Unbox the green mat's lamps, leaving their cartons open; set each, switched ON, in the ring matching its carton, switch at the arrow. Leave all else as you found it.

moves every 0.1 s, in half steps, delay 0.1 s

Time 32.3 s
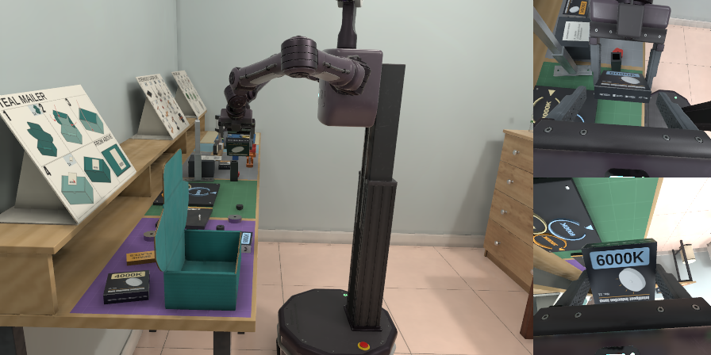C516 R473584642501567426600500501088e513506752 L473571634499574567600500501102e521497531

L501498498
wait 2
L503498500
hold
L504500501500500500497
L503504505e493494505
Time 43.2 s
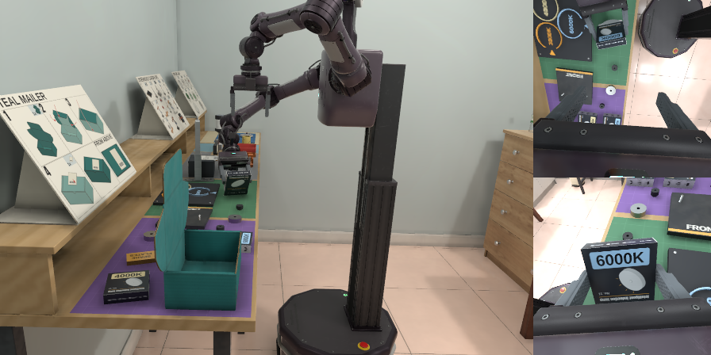C516 R475609613522555420404500473088e504542725 L486546593500600501600500501101e534468536

R501482506479500493500
R503482503485500496500
R502486501
R504492501496500499500
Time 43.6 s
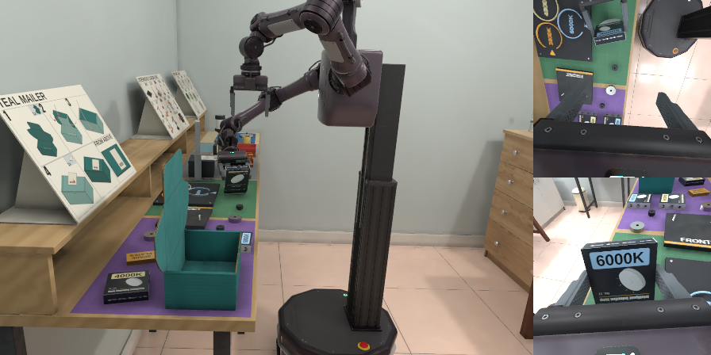C516 R474606613524545414404500473088e506544728 L486546593500600501600500501101e534468536

R503494500
R502498501
hold
hold
hold
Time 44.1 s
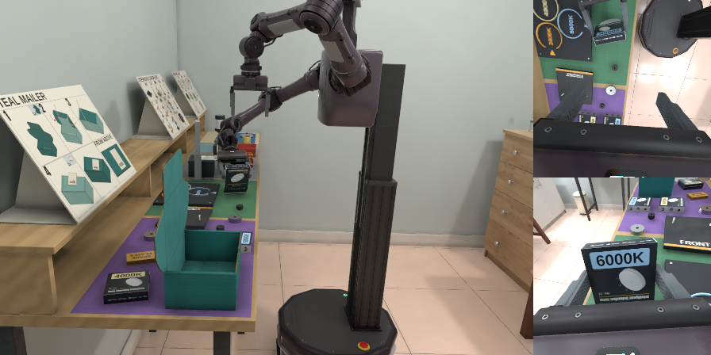C516 R474605613524544413404500473088e506544728 L486546593500600501600500501101e534468536

hold
hold
L503500503
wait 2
R504500498506500502500 L503498503
R505504494513500503500
R507506485522500505500
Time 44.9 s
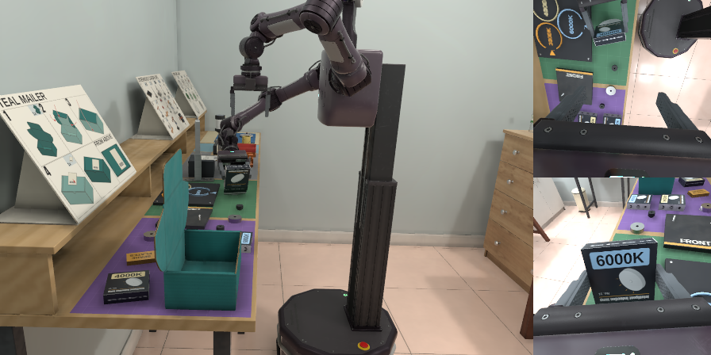C516 R475606613523548416404500473088e505543727 L486546593500600501600500501101e534468536

R509510479530500507500
R509512476535500511500
R509514476537500512500
R510514475534500510500
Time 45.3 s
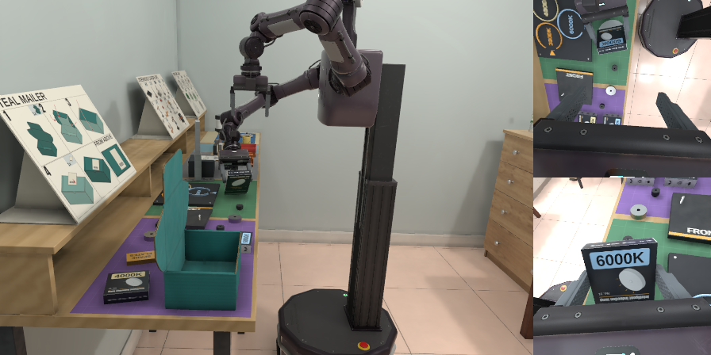C516 R476609607519569431404500473088e500538718 L486546593500600501600500501101e534468536

R510512472528500507500
R511508471519500505500
R511504468512500505500
R512500463506500502500
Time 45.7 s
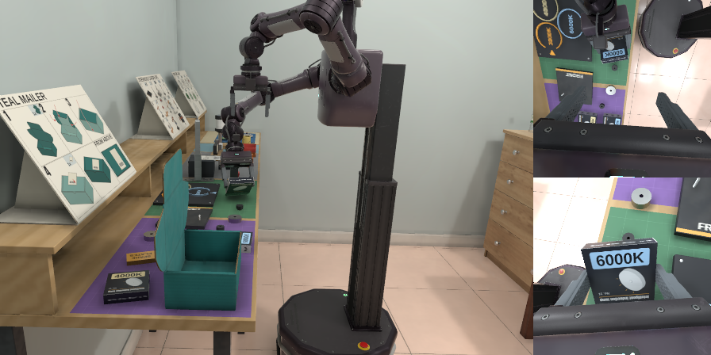C516 R478611600516580442404500473088e496535707 L486546593500600501600500501101e534468536

R512498463
R514498465502500501500
R514498465
R512496466502500501500e498492459
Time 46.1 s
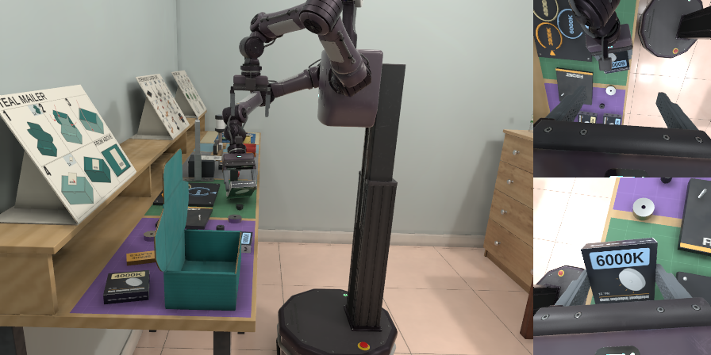C516 R481611592516581444404500473088e496536698 L486546593500600501600500501101e534468536

R513488469
R508472481502500501500
R505458494504500501500
R501444506510500503500
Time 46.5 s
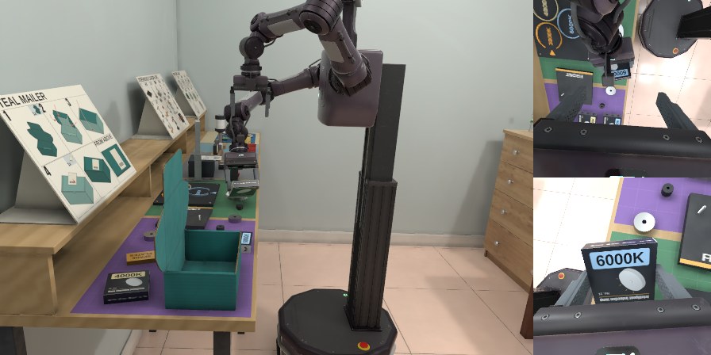C516 R482606587515583446404500473088e495532694 L486546593500600501600500501101e534468536

R500438513515500504500
R500450513513500503500
R500468510512500502500
R501484508
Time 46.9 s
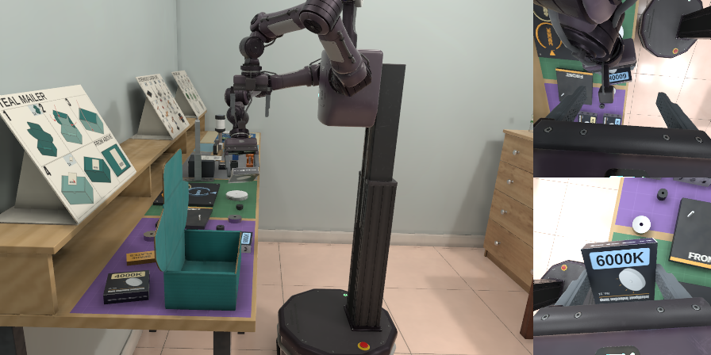C516 R481596589513588454404500473088e494524692 L486546593500600501600500501101e534468536

R502494504
hold
hold
R503498515
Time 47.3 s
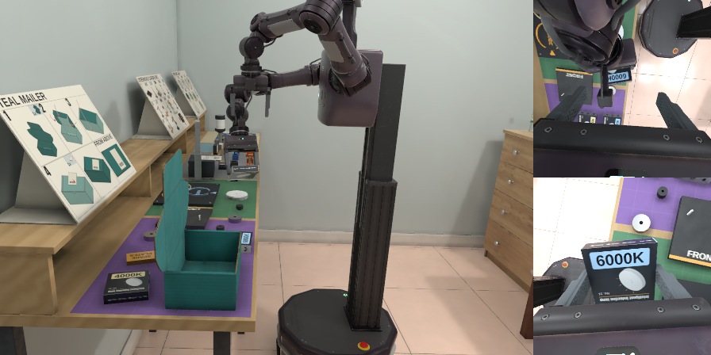C516 R481595589513588455404501473088e493523691 L486546593500600501600500501101e534468536

R506496534
R510496560503504500500
R514496584508508499500 L503500505498502499505
R518494603513510497500e501488574 L501510508498506499500e494492511
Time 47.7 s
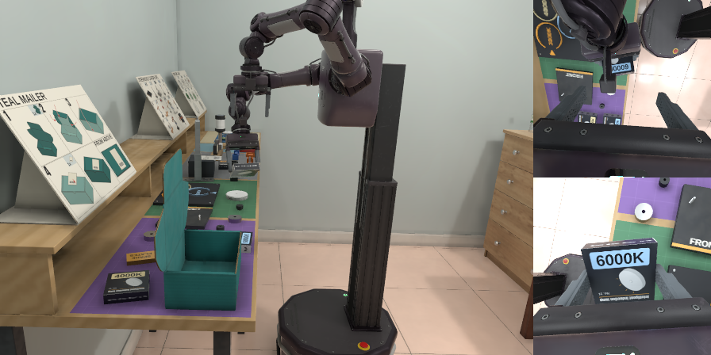C516 R483595601511590457403501476088e493524703 L486546593500600500600500500101e534468536

R522494614515512497500e506482580 L497524513500512500500e492488516
R523494620517514498500 L492546522499524502500e478496521
R524494618518516497500 L489568529499534502500e457512524
R523494620518516497500e518468575 L483584536500542500500e441526527
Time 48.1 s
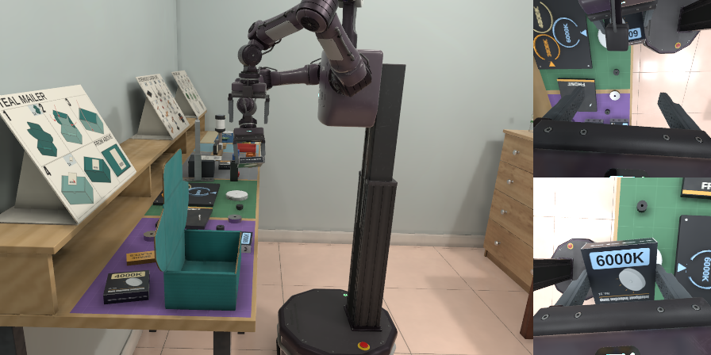C516 R487593627508594467401505488088e496521722 L484556597500600499599500483106e529468540

R523496620520516498500e524456574 L480592540502548501500
R523496620518516500500e527452571 L481598544502550501500
R524494618518516500500e532452571 L483598543500550500500
R525492620518516500500e540452567 L483596543502550501500
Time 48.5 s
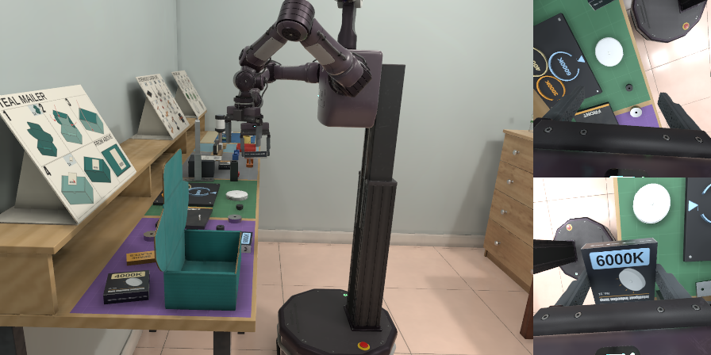C516 R492592653505598479400506501088e503510738 L479578606501600500585499448106e515474550

R524494621517516501500e549456566 L481596542502548501500
R523494620517518501500e556458567 L483594536502544501500
R522494617517518501500e558462558 L486586530500536503500
R518494606517516501500e554466547 L492572519500524503500
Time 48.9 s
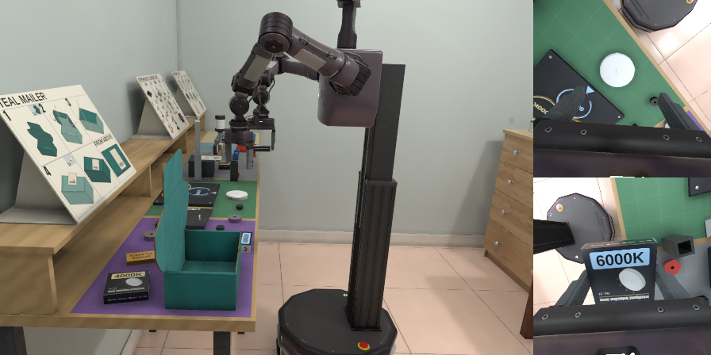C516 R497591680502600491401503515088e515501754 L475599614501600500564499423106e503483562

R507494592514514501500e547482537 L495554512502514501500
R486496561512512502500e523494516 L499536502502508501500
R466498532509508502500e497488495 L500520500
R456498515e486478483 L501508496
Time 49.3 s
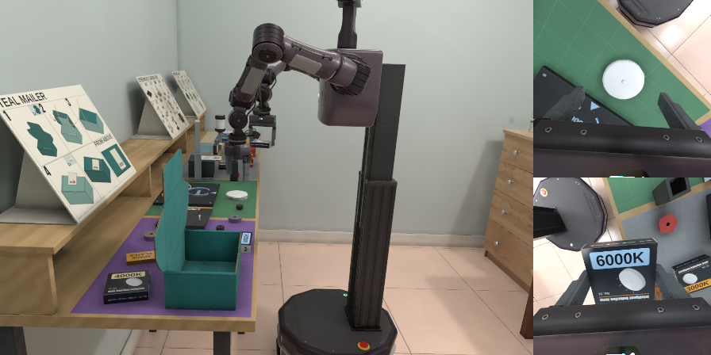C516 R494591695500600499403501524088e522498758 L474608616500600500558500418106e500489565

R460496508 L501502496500498500500
R475496511
R493498518
R501498514
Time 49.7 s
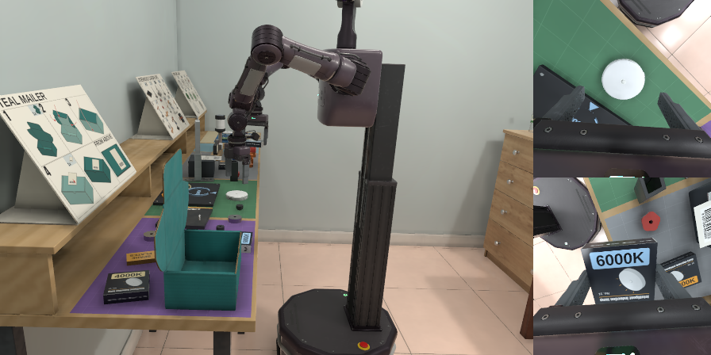C516 R488590698500600500403500524088e522496758 L474608616500600500558500419106e500489565

hold
hold
hold
hold
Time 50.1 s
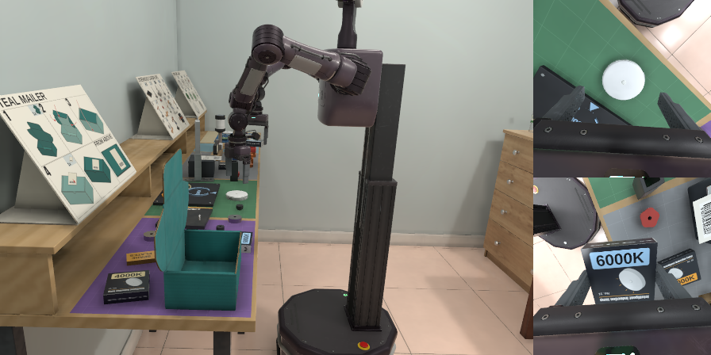C516 R488590698500600500403500524088e522496759 L474608616500600500558500419106e500489565

hold
R504498495 L503498497
R502498494
hold
L503500497
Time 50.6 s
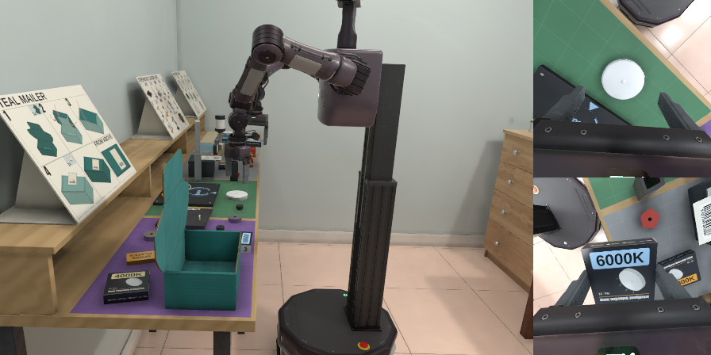C516 R488590698500600500403500524088e522496758 L474608616500600500558500419106e500489565

hold
L501500498500500500497
L501506498502492501500
L504514498502480504500
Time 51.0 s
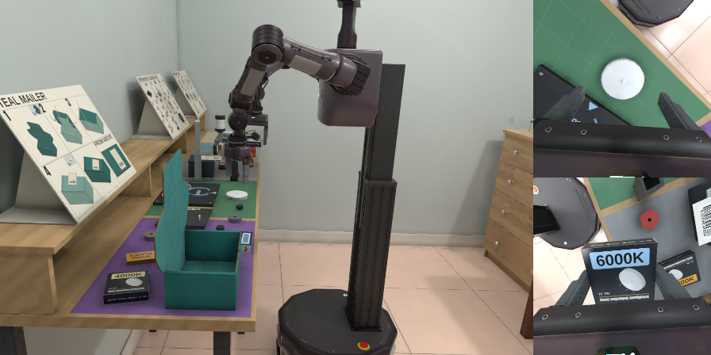C516 R488590698500600500403500524088e522496758 L474608615500600500559500419106e500490564

L505528497503462505500e497538479
L505538497505448507497e497560469
L504542495505450507500e500572466
L503540497506460505497e503562471
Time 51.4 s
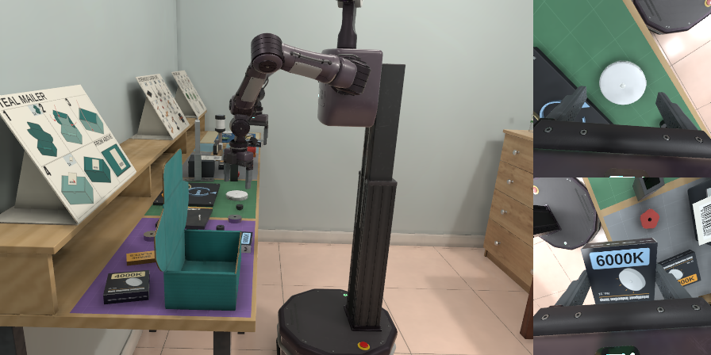C516 R488590698500600499403500524088e522496758 L475615615496600502581505441101e500501558

L503536497505476504500e501554486
L503530500e501544493
L503520500e498530499
L501512498500500500497e500516500
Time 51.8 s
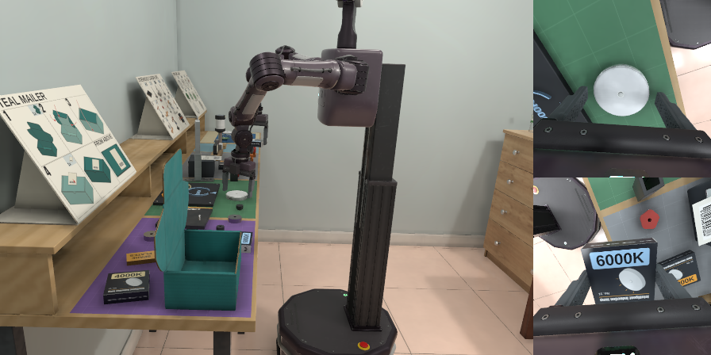C516 R488590698500600500403500524088e522496758 L475623615493600504589508454098e500510556

L500506500
L503502500500500500497
hold
L501500498500500500497
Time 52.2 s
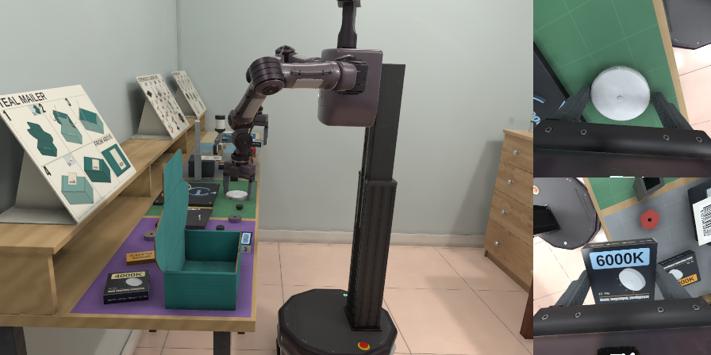C516 R488590698500600500403500524088e522496758 L475624615493600504589508454092e500511556

hold
L503498500500500500497
hold
L501498498500500503497
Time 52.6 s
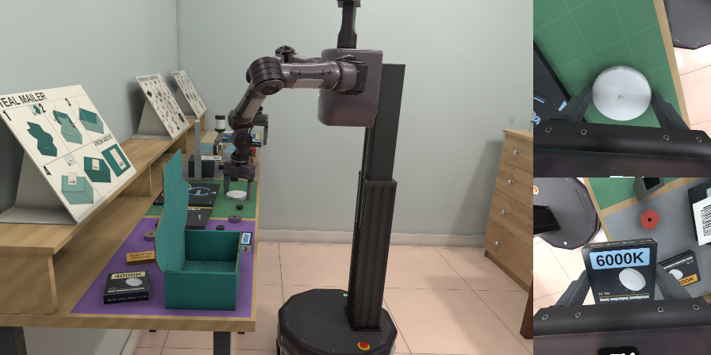C516 R488590698500600500403500524088e522496758 L475625615494600504589507455086e500511556

hold
L501500498500500500497
L503500500
L503500500500500500497
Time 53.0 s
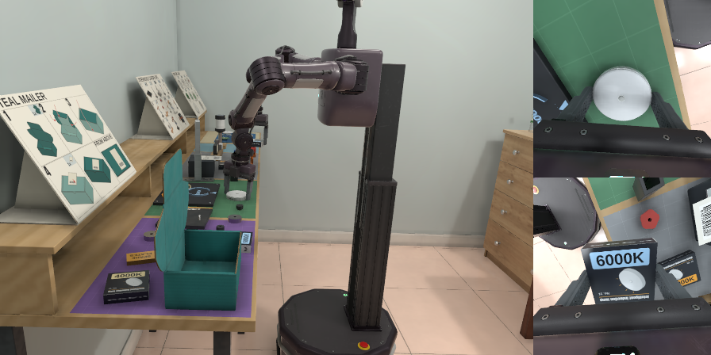C516 R488590698500600500403500524088e522496758 L475624615493600504589508455083e500511556

hold
hold
L503490500
L503476500
L501458498
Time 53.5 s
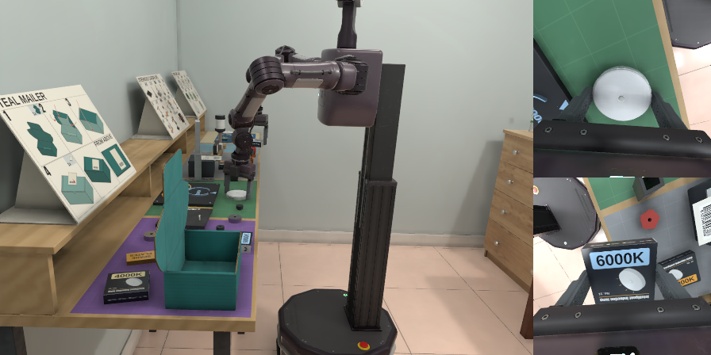C516 R488590698500600500403500524088e522496758 L475622615493600503589508454083e500510555

L501442498
L496428499500498500500
L487424500500494500500
L466432500500484500500
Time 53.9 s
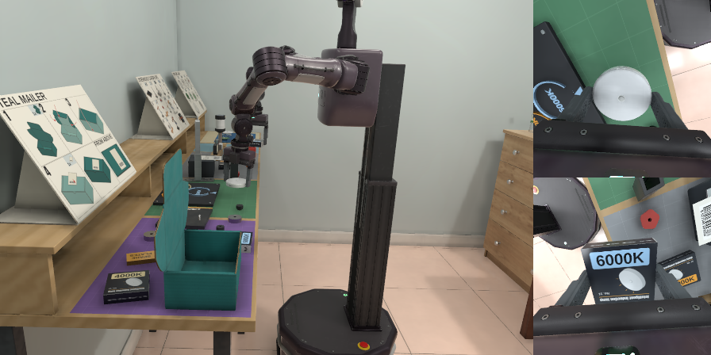C516 R488590698500600500403500524088e522496758 L473608615493600504590508456083e502502552

L443444502500476500500
L420462506500468500500
L407482506498462499500
L404504506500460500500
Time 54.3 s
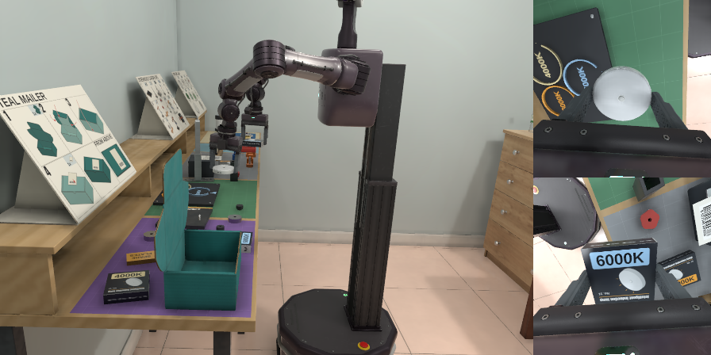C516 R488590698500600500403500524088e522496758 L456599616493600501597507479083e500500559

L411524507502462501500
L431542502500468500500
R504498498 L450552500499476502500
L473554501500486503500
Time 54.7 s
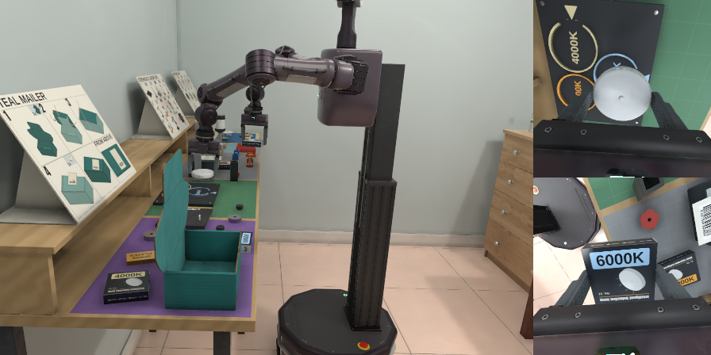C516 R487590698500600500403500524088e522496758 L440608617493600500600507504083e495508571

L491550498500494503500
L501536496
L501520498
L501508498
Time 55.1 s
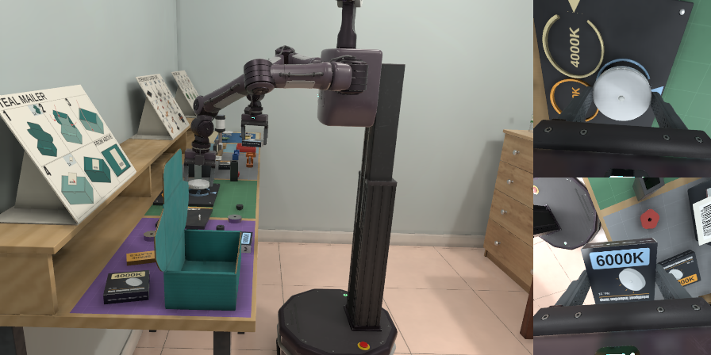C516 R488590698500600500403500524088e522496758 L438616617492600500599508506083e494513574

hold
hold
L504506498
L506512499
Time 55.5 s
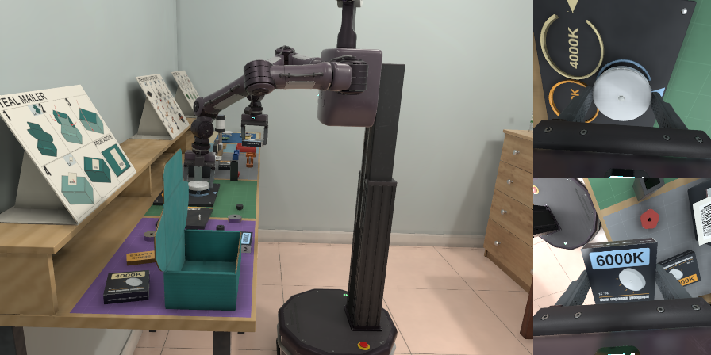C516 R488590698500600499403500524088e522496758 L438617617492600499599508506083e494514574

L504516501
L503516500
L503514497
L503510497
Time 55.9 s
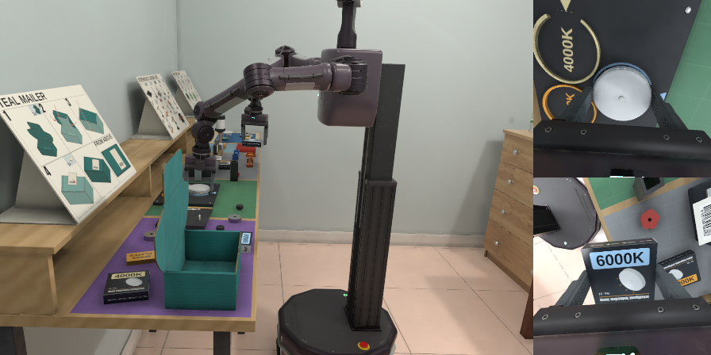C516 R488590698500600500403500524088e522496758 L438621618492600499599508506083e494516575

hold
hold
L503500500
L503500503
L503500505
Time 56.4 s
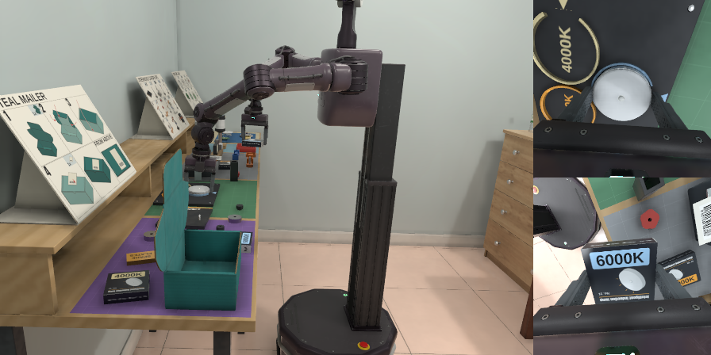C516 R488590698500600500403500524088e522496758 L438621618492600499599508506083e494516576

L504500508
L504500508
L504500508
L503500505
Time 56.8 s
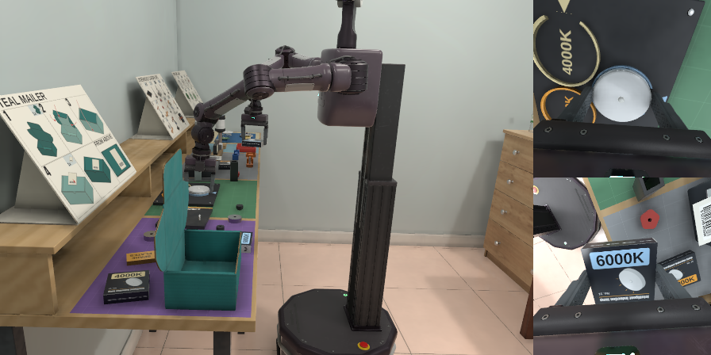C516 R488590698500600500403500524088e522496758 L438621619492600499599508507083e494516577

L504500501502502501510
L504500501502502501506
L506500502
L506500502501500498500
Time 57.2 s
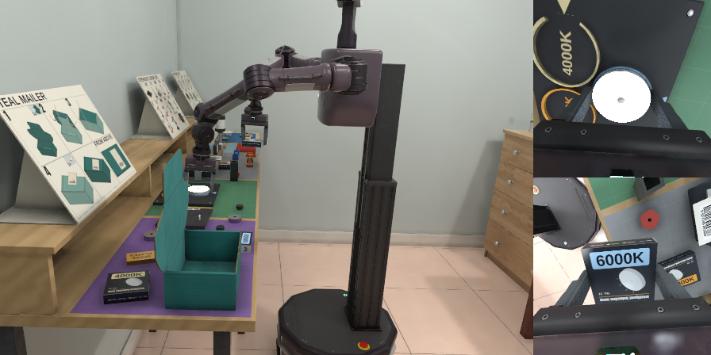C516 R488590698500600500403500524088e522496758 L438621619492600499599508506083e494516577

L509500502
hold
hold
hold
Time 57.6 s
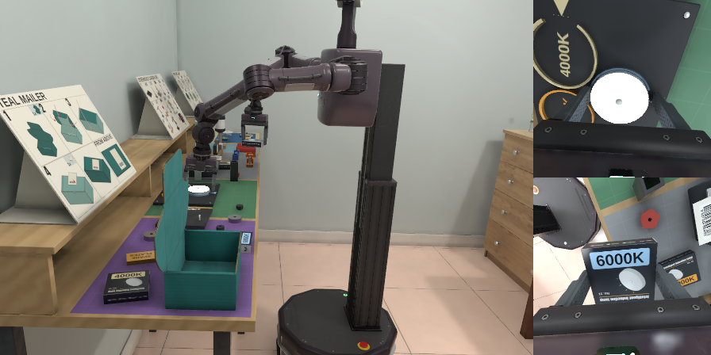C516 R488590698500600500403500524088e522496758 L439622619493600500600507506089e494516577

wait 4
R495506503 L504496498
R485518511 L504492498
R475536518 L503484497
R467554522 L503476497
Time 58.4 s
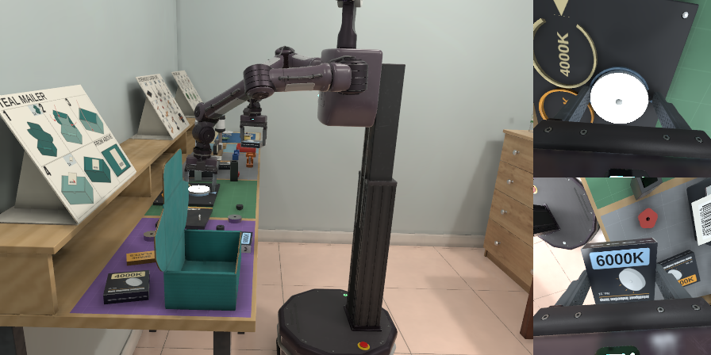C516 R485593700500600500403501524088e521498758 L439621619493600500600507506089e494515576

R471568520 L501466498
R480574515 L501456498
R489572507 L503442497
R497568503 L505436497
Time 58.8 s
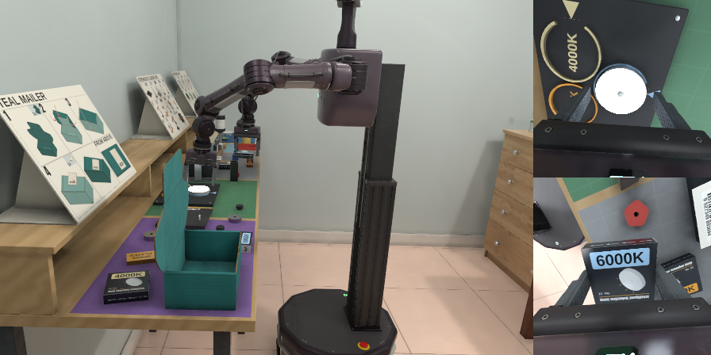C516 R479609704501600500403501524088e517505756 L439612619492600500600508506089e495510573

R501560498 L516440490
R501550498 L531446481
R501534498 L550458468500500497500
R503520497 L564470457e522474443
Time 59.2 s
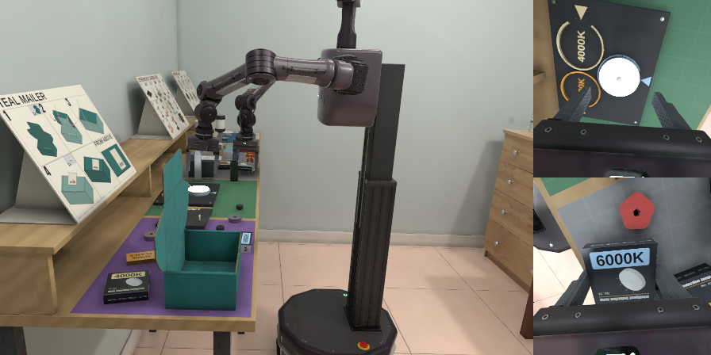C516 R478622704500600500403500524088e515511754 L443600617492600500600508506089e497502564

R504508498 L578480450501500496500
L587484445501500496500
L588484443501500496500
L587484445499500494500
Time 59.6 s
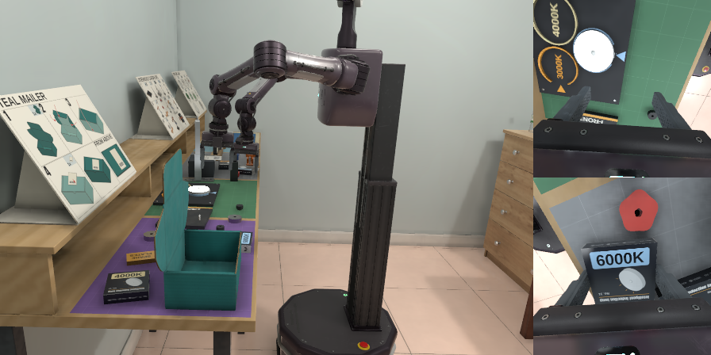C516 R478624704500600500403500524088e514511753 L461595605495600500600505506089e506499547

L587486445499500494500
L587486445499500494500
L579486451
L567490460501500496500
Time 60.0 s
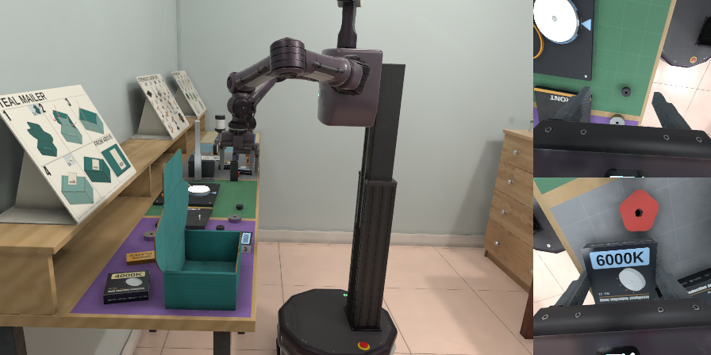C516 R479624704500600500403500524088e514511753 L479592593498600500600502506089e519498532

L547492471
R503500500500500500510 L530494483500500497500e519496487
R500500500 L515498492e504492501
Le497496503
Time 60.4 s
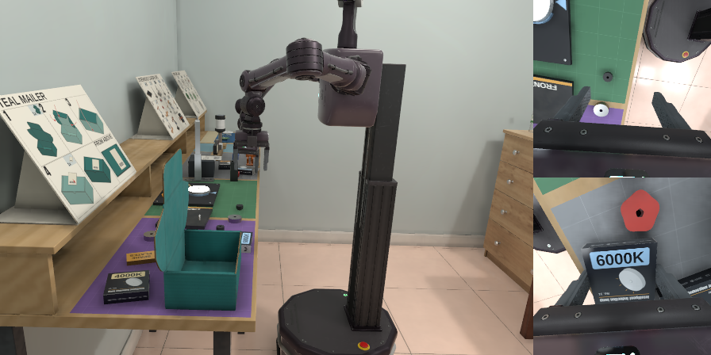C516 R479624704500600500403500524088e514511753 L488591588500600501600500506089e525498528

hold
hold
R503500500
hold
